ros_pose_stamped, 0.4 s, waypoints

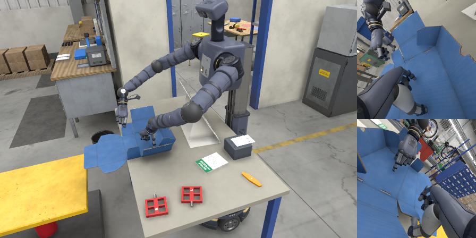R 624 -133 876, 12 10 -99, 15 98 12, 28, tips 16 18 106, 16 78 108, 6 44 74, -10 40 66, -22 39 60. L 495 53 837, 1 0 -100, -34 94 0, 49, tips 14 -4 125, 15 -92 126, 6 -43 73, -9 -40 64, -21 -39 58. Base. Camera 634 1272 1720, -22 -83 -51, -96 28 -5
right_pose: {position: {x: 0.6240, y: -0.1331, z: 0.8759}, orientation: {x: 0.078, y: 0.994, z: 0.055, w: 0.057}}
right_gripper: {position: 0.0281}
right_thumb: {thumb_x: 0.0160, thumb_y: 0.0179, thumb_z: 0.1061}
right_index: {index_x: 0.0158, index_y: 0.0782, index_z: 0.1077}
right_middle: {middle_x: 0.0062, middle_y: 0.0439, middle_z: 0.0744}
right_ring: {ring_x: -0.0101, ring_y: 0.0401, ring_z: 0.0662}
right_little: {little_x: -0.0217, little_y: 0.0390, little_z: 0.0597}
left_pose: {position: {x: 0.4948, y: 0.0533, z: 0.8371}, orientation: {x: -0.171, y: 0.985, z: 0.001, w: 0.003}}
left_gripper: {position: 0.0488}
left_thumb: {thumb_x: 0.0143, thumb_y: -0.0040, thumb_z: 0.1252}
left_index: {index_x: 0.0146, index_y: -0.0923, index_z: 0.1262}
left_middle: {middle_x: 0.0059, middle_y: -0.0434, middle_z: 0.0725}
left_ring: {ring_x: -0.0095, ring_y: -0.0401, ring_z: 0.0641}
left_little: {little_x: -0.0213, little_y: -0.0394, little_z: 0.0580}
base: {forward: 0.0000, left: 0.0000, turn_left: 0.000}

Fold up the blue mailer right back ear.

right_pose: {position: {x: 0.6247, y: -0.1421, z: 0.8706}, orientation: {x: 0.078, y: 0.994, z: 0.056, w: 0.054}}
right_gripper: {position: 0.0277}
right_thumb: {thumb_x: 0.0173, thumb_y: 0.0178, thumb_z: 0.1055}
right_index: {index_x: 0.0158, index_y: 0.0780, index_z: 0.1077}
right_middle: {middle_x: 0.0062, middle_y: 0.0437, middle_z: 0.0744}
right_ring: {ring_x: -0.0097, ring_y: 0.0402, ring_z: 0.0662}
right_little: {little_x: -0.0212, little_y: 0.0392, little_z: 0.0586}
left_pose: {position: {x: 0.4923, y: 0.0585, z: 0.8246}, orientation: {x: -0.168, y: 0.986, z: 0.000, w: 0.002}}
left_gripper: {position: 0.0543}
left_thumb: {thumb_x: 0.0148, thumb_y: 0.0002, thumb_z: 0.1246}
left_index: {index_x: 0.0148, index_y: -0.0941, index_z: 0.1259}
left_middle: {middle_x: 0.0060, middle_y: -0.0435, middle_z: 0.0726}
left_ring: {ring_x: -0.0095, ring_y: -0.0406, ring_z: 0.0637}
left_little: {little_x: -0.0208, little_y: -0.0393, little_z: 0.0573}
base: {forward: 0.0001, left: 0.0000, turn_left: 0.000}
